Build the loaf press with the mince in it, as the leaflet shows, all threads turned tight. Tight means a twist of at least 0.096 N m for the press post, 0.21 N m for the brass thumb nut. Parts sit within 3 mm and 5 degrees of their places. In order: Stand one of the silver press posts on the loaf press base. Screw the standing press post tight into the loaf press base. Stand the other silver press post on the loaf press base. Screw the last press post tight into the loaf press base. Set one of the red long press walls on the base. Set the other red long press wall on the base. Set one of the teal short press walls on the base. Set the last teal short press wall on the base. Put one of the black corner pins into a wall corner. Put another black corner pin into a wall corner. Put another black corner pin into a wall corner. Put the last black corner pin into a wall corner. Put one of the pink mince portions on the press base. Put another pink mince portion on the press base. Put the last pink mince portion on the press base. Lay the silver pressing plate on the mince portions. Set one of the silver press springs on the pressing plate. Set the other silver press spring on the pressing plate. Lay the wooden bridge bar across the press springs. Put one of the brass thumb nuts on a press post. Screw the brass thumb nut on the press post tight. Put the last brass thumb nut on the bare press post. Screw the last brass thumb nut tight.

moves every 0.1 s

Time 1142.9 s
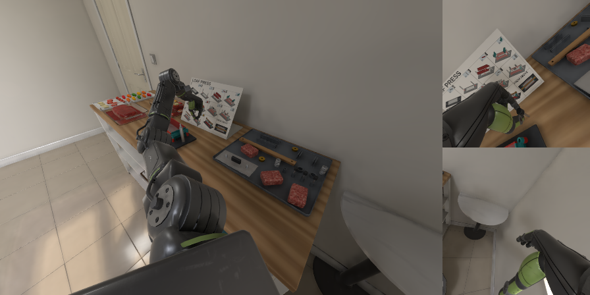C538 R585536184501600500594499533096t515488623i521606624m504606625r487607622l472604602e559533115 L467587430500600500428500430001t516464624i516440625m506455562r490457556l478458551e444573350 E571537

Lr500500501 B494509500
B489519500
B483530500
B477539500
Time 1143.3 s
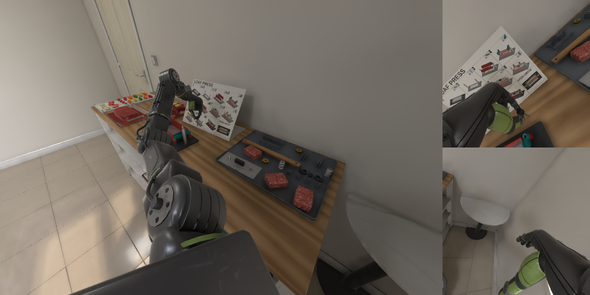C537 R585537185500600501594500533096t515488623i521606624m504606625r487607622l472604602e557533116 L466586430500600501428500430002t516465624i516440625m506455563r490457557l478458551e443573351 E571537

B472546500
B469552500
B468554499
Lt499494498 B467556499
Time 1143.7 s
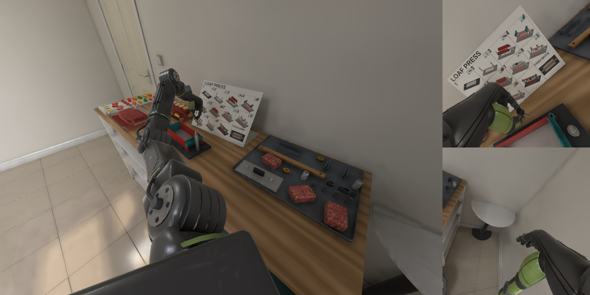C538 R585536184501600500594499533096t515488623i521606624m504606625r487607622l472604602e559533115 L467587430500600500428500430002t516465624i516440625m506455563r490457557l478458551e444573350 E571537

B467556500
B468554500
B470549500
B474544500
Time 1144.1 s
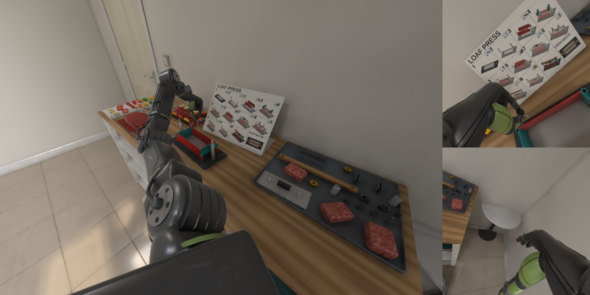C538 R585536184501600500594499533096t515488623i521606624m504606625r487607622l472604602e560533114 L467587430500600500428500430002t515465624i516440625m506455563r490457557l478458551e445573349 E571537

B479537500
B484527500
B489518500
B495508500
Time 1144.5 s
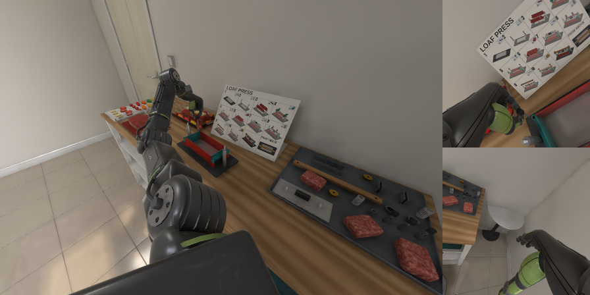C538 R586536183501600500594499533096t515488623i521606624m504606625r487607622l472604602e560533113 L467587429501600500428500430002t515465624i516440625m506455563r490457557l478458551e445573348 E571537

hold
hold
hold
hold
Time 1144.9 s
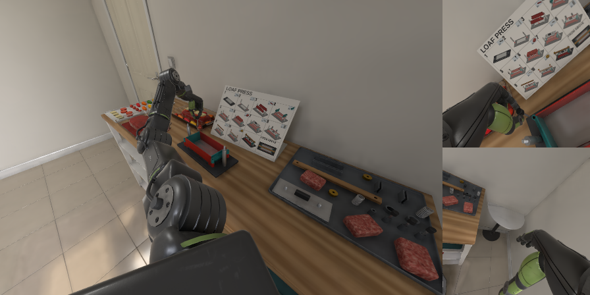C538 R585537184500600501594500533096t515488623i521606624m504606625r487607622l472604602e559533115 L467586430500600500428500430002t515465624i516440625m506455563r490457557l478458551e444573350 E571537

hold
hold
hold
hold
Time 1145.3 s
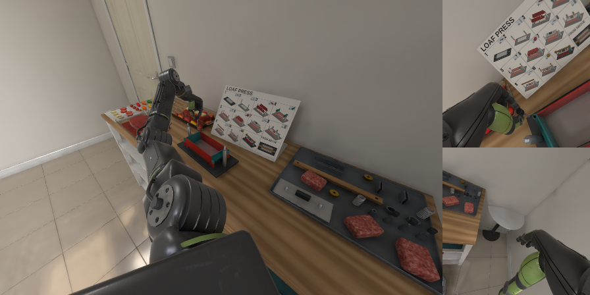C538 R585536184501600500594499533096t515488623i521606624m504606625r487607622l472604602e559533114 L467587430500600500428500430002t515465624i516440625m506455563r490457557l478458551e445573349 E571537

hold
L504506500
L506513500500501501500
L504517500
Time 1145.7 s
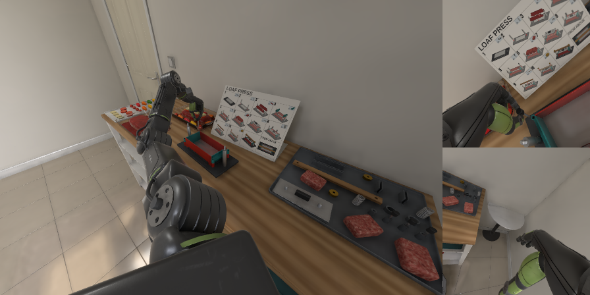C538 R585536184501600500594499533096t515488623i521606624m504606625r487607622l472604602e559533115 L468589430500600500428500431002t515465624i516440625m506455563r490457557l478458551e444574349 E571537

L503515499
L502509498
L501502499
hold
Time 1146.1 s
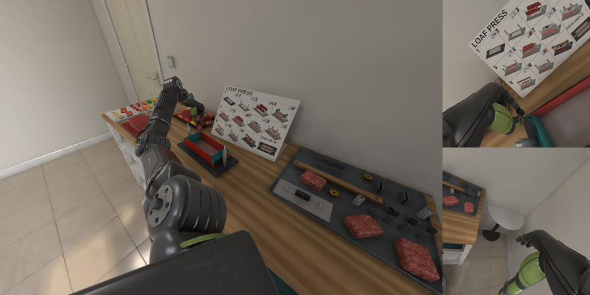C538 R585536184501600500594499533096t515488623i521606624m504606625r487607622l472604602e559533115 L468594430500600500428500431002t515465624i516440625m506455563r490457557l478458551e443576348 E571537

hold
L501499500500500499500
L499499500500500497500
L498500500500500495500
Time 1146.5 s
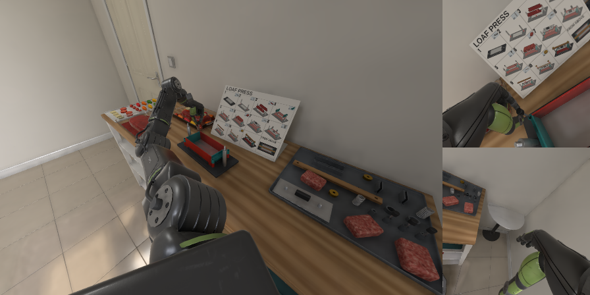C538 R585536184501600500594499533096t515488623i521606624m504606625r487607622l472604602e559533114 L468594430502600500428501431002t515465624i516440625m506455563r490457557l478458551e443576348 E571537

L498501500
L500501500
L501502500
L501504499
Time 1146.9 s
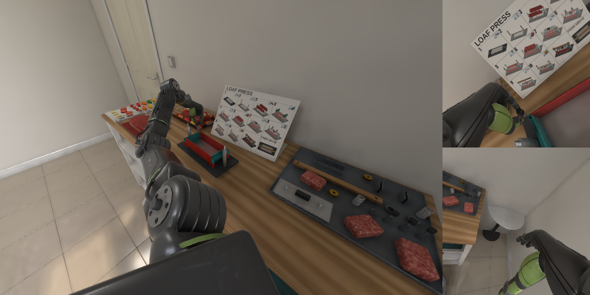C538 R585536184501600500594499533096t515488623i521606624m504606625r487607622l472604602e559533115 L467595431505600500428503431002t515465624i516440625m506455563r490457557l478458551e443577348 E571537

L501505499
L501504499
L502504498
L502504498
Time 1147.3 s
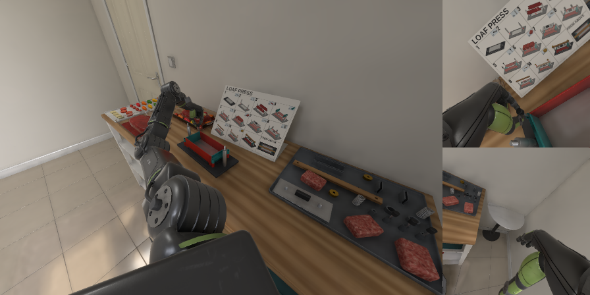C538 R585536184501600500594499533096t515488623i521606624m504606625r487607622l472604602e559533115 L467598430505600500428503431002t515465624i516440625m506455563r490457557l478458551e442578347 E571537

L502504498
L502504498
L502505498
L502504499
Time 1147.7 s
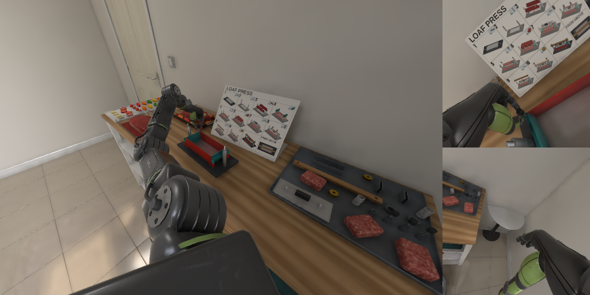C538 R585536184501600500594499533096t515488623i521606624m504606625r487607622l472604602e559533115 L468600430505600500428503431002t515465624i516440625m506455563r490457557l478458551e441579346 E571537

L501502499
L501501500
L500502500
L500502499
